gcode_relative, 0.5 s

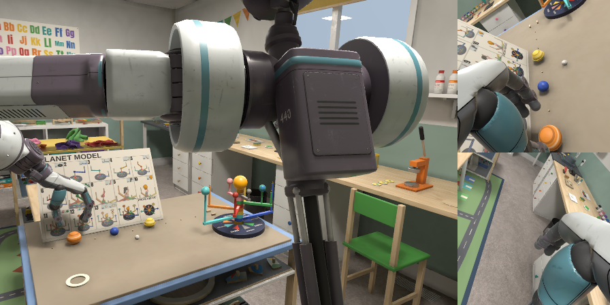R 884 -410 352, 1 0 -100, 100 0 1, 119, tips 21 -14 152, 30 130 154, 6 130 155. L 554 498 97, 0 -1 -100, -50 87 -1, 51, tips 21 -22 153, 34 -94 155, 9 -94 154. Camera -546 316 536, 94 -29 -20, -29 -96 3

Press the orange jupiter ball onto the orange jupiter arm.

T1 G91 G1 X0.0 Y-0.1 Z0.0
T2 G91 G1 X0.1 Y-0.3 Z-16.6 A0.0 B0.0 C0.0 S51.4
